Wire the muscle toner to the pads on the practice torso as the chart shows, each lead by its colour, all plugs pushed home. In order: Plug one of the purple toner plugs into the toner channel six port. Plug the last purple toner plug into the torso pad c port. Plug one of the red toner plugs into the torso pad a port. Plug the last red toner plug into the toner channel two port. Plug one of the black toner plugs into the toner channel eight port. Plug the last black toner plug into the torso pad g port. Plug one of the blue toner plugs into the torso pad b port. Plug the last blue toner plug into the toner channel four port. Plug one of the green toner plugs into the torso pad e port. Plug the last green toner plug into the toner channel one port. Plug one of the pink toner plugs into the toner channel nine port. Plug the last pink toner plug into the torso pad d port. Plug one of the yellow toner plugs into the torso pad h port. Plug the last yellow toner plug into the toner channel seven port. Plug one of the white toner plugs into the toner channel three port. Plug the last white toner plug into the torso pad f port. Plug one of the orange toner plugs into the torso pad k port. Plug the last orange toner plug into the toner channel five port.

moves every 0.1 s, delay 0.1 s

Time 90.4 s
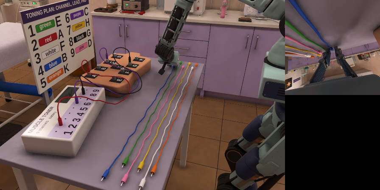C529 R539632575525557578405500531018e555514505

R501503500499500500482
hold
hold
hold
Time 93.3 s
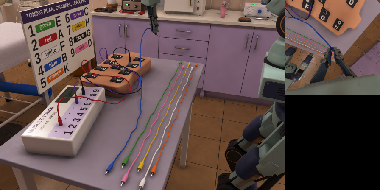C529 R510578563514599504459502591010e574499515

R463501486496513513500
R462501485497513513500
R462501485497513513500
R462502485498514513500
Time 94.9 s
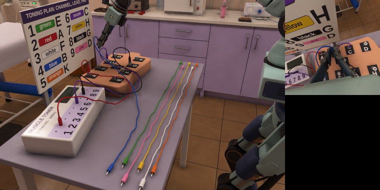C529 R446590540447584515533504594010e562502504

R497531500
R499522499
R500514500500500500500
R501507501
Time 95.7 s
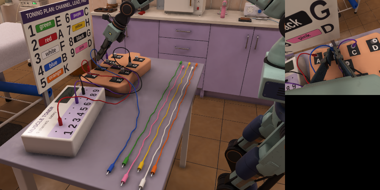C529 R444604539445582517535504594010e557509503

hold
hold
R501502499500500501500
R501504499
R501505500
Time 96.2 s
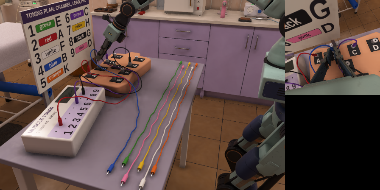C529 R444605539445582517535504594010e557509503

R500507499
R500509500
R500510500
R501512499
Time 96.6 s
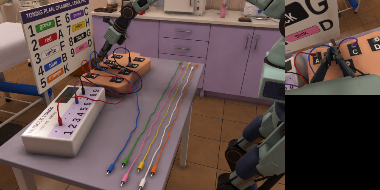C529 R444608539444581518535504594010e556510503

R501515499500500500500
R502516498
R503518498
hold
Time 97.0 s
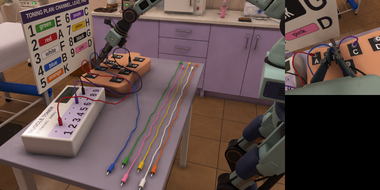C529 R444610539442580518535504594010e556510503

hold
R501509499
R500504499
R500502499
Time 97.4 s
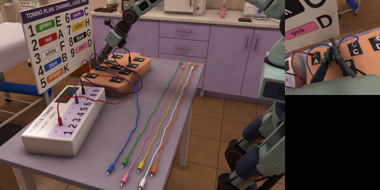C529 R444610539443580518535504594010e556511503

R500500499
hold
hold
R500500499500500500510
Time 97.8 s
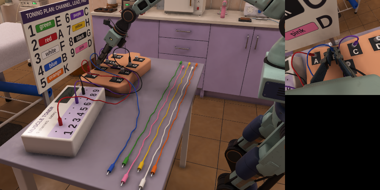C529 R444610539444581518535504594010e556511503

R500500499500500500508
hold
hold
hold
hold
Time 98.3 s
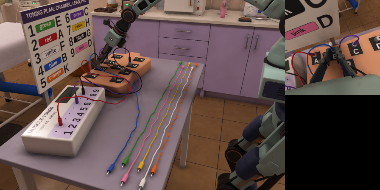C529 R444610539444581518535504594019e556511503

R505492498501500499500
R510484495503501498521
R513474487502503496500
R514471479499505493500
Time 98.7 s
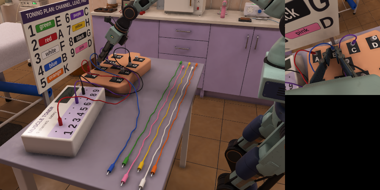C529 R447606537446581520536501593023e557506500

R514471472497509491500
R514474465495511489500
R512478458494513488500
R512483456493514488500
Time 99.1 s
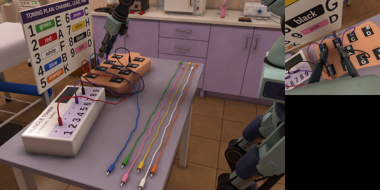C529 R453594524460589522548500588040e558496489

R511489453492514488500
R512492452492513488500
R512495450491514488500
R511496450490514489500
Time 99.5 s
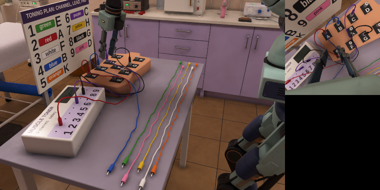C529 R458589504479596517565500576040e555495478

R511498450490514490500
R511499450489514490500
R511499450489514490500
R510498451488513491500
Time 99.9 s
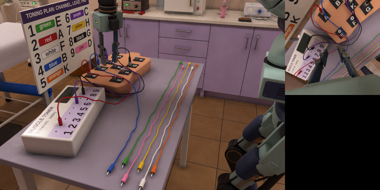C529 R463588483496600505579500561040e551498472

R510499450488513492500
R510499451487514493500
R510499452487514493500e498503501
R509500453487514494500
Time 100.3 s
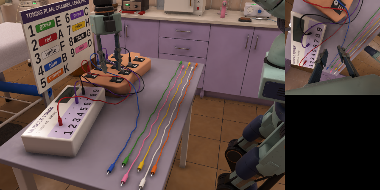C529 R468587461506599487590500543040e549501468

R508501454487513495500
R508501454486513496500
R509503455486514497500
R508507458486514497500
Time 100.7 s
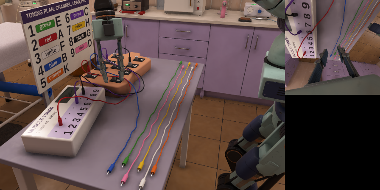C529 R471588441509594466597500524040e549500468

R507511459486514498500
R506515462486513499500
R506519466485513500500
R506524467485514500500
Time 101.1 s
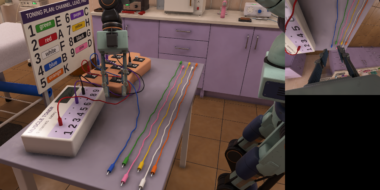C529 R475593424502584446600500504040e551498470

R505531471486514501500
R504536473486514502500
R503540476486514503500
R503541478487513503500
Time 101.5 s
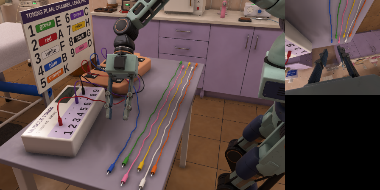C529 R477607411489571431599500484040e550501477

R503539482489511503500
R502534486491509503500
R501525491494507503500
R501515495497504502500
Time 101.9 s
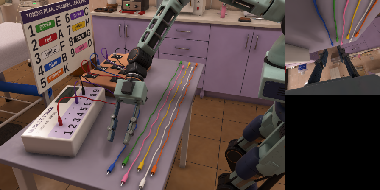C529 R478623403476560424595499469040e546518490

R501507498498502501500
R500504499
hold
hold
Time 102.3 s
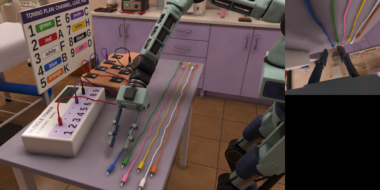C529 R478626403473557423594499466040e546524495

hold
R496504490500500501479
R492507478
R491510472500501500500
R491510475
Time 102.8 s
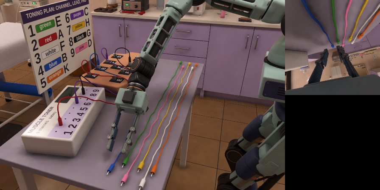C529 R476627398473557423594500467032e544527492

R494513484
R497514492
R500509498
R500503500
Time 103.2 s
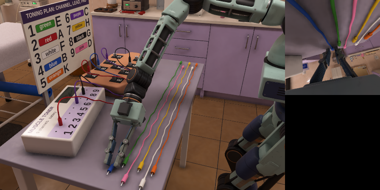C529 R474633390472557423594500466019e541533487

hold
hold
hold
R500503500501500499481
hold
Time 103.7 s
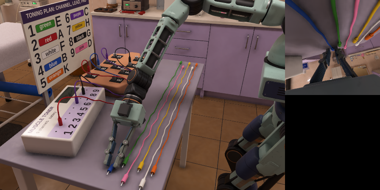C529 R474633390472557423594500466018e541534487

hold
R502503500500500500500
hold
hold
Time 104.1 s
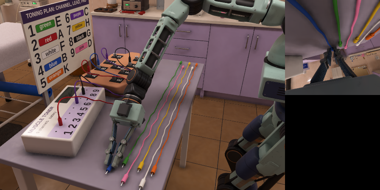C529 R473633390471557423594501465010e541534487

hold
hold
R504493501502498498500
R506483502504495498500
R506474502507492498500
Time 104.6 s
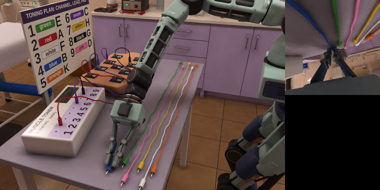C529 R474632391472558423594500466010e541532486

R506471502510489497500
R506469503512487497500
R506467504513485497500
R506467504513485498500
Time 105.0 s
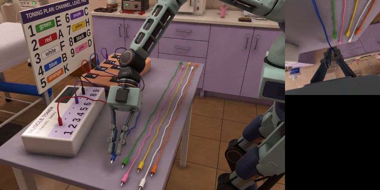C529 R476620391485568428598501480010e543513472

R507467504513485498500
R507467504514485499500
R507467504514485500500
R506470503513485501500
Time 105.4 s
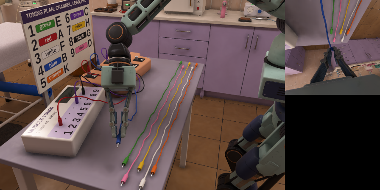C529 R479605393501581441600500502010e548502457

R505471504513485501500
R503472505513485502500
R501474506513485503500
R498477508513485504500
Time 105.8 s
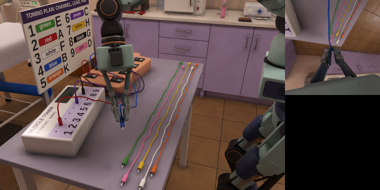C529 R481592395510591459597500524010e552497448

R496480509512486504500
R494484510511486505500
R492487513512485505500
R490490515512485506500
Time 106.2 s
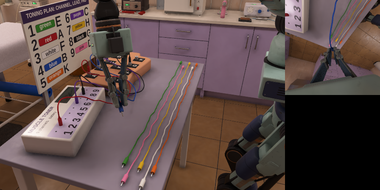C529 R480583398510597478590501544010e554497442

R488493517511485507500
R485496519510486508500
R483498520510486508500
R481500521510485509500
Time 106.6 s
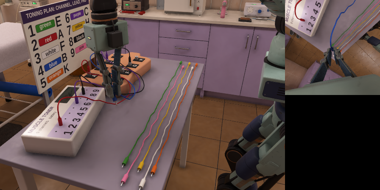C529 R475580406503600496578500563010e554498438

R480501522509485509500
R479501522508486510500
R477501523508486511500
R475501522507485511500
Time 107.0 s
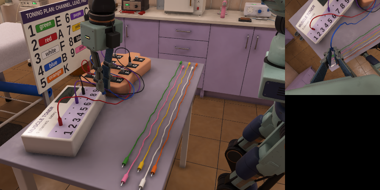C529 R466580415489599509562500578010e555496437

R474502522507485511500
R473503522506486512500
R473504521505486512500
R473505521505485512500
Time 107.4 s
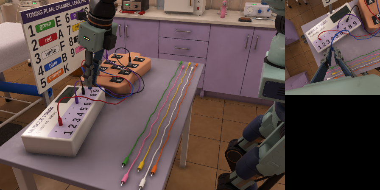C529 R455581425470594514544500590010e557494439

R472508520504485512500
R473515515503487512500
R475523511502489511500
R479531506501491508500
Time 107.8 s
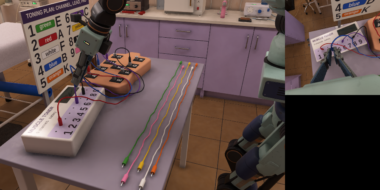C529 R443585433452587512524500597010e556493443

R484535503500494505500
R490534501500497503500
R495531500500499502500
R498522499
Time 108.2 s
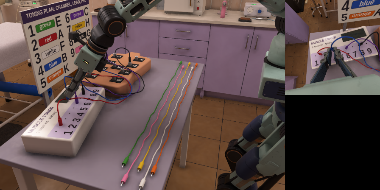C529 R436599435444582508514500599010e551500444

R499514500
R500507500
hold
R500501500
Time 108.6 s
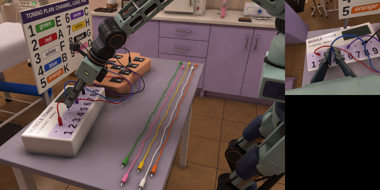C529 R435606435443582508514500599010e549504442

hold
hold
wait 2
R500502499502500500500e500502497
R501504499504500501500e500503492
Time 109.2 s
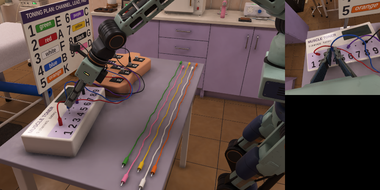C529 R435606435443582508514500599010e549504442

R501506498
R500506499
R500508500
R500510500
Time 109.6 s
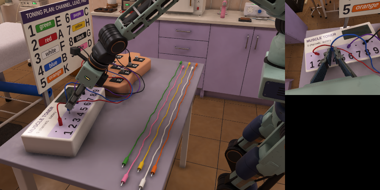C529 R435608434442581511514497599010e549506440

R501512500
R502515500
R503516500
R503518500
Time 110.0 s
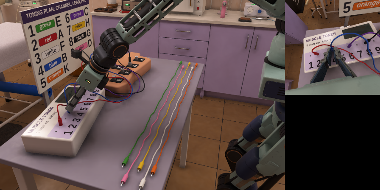C529 R435611434441580511514497599010e548507438

R503518500
R503513501
R502509501
R501504501
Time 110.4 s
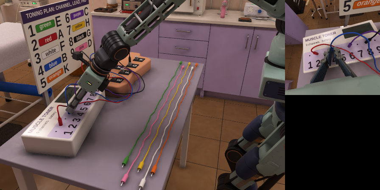C529 R435612434440579511514497599010e548508437

R500502501
R500500501
hold
hold
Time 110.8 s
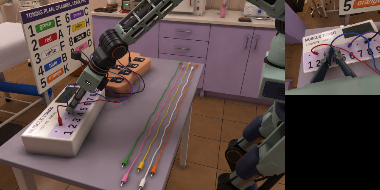C529 R435612434442581510514497599010e548508439

R500500501501500499510
R500500501501500499509
R500500500500500500500
hold
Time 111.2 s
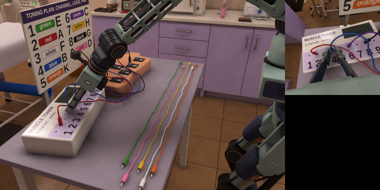C529 R435612434443581511514496599019e548508439

hold
hold
R505492499498500500500
R511484500496500500521
R516475506497498498500
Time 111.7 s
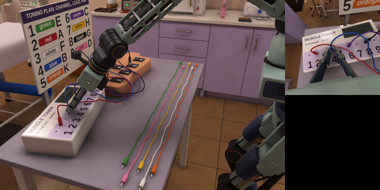C529 R436611434443581510514498599019e548506439

R520473514499495495500
R524473524499493492500
R527475531499491489500
R528479537499490488500
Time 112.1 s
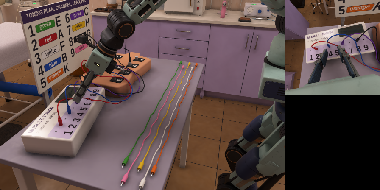C529 R444600440447585505508500600040e554494451

R530483540499489487500
R531488542500489486500
R532492544501488486500
R532494545501488486500
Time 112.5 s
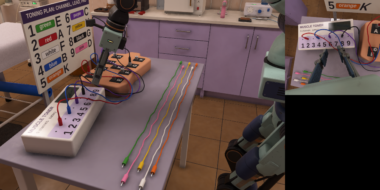C529 R457592457463593498492499600040e560488471

R532496545501489486500
R532498545502489487500
R532499545503489487500
R533498545504489487500
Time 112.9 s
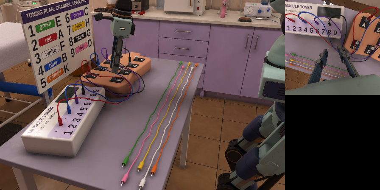C529 R471590476482598496475500597040e564487484

R533499546504488486500
R532499546505488487500
R533499546506489487500
R533498545507489487500
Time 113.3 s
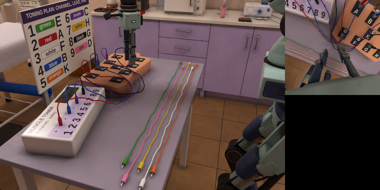C529 R485590495500600500459500591040e566488491

R533499544507488488500e503503511
R533500545507488488500
R534500545508489488500
R534501544509489489500
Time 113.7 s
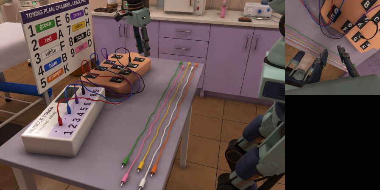C529 R499589515517598512444500583040e567489495

R533502543509488489500
R533505544509488489500
R533508544510488490500
R533512541511488491500
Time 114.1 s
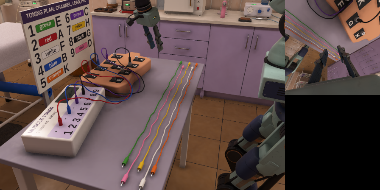C529 R513590534529592528430500572040e569488497

R532516539511488491500
R530522538511487491500
R528527537512487492500e496507504
R527531534512488493500
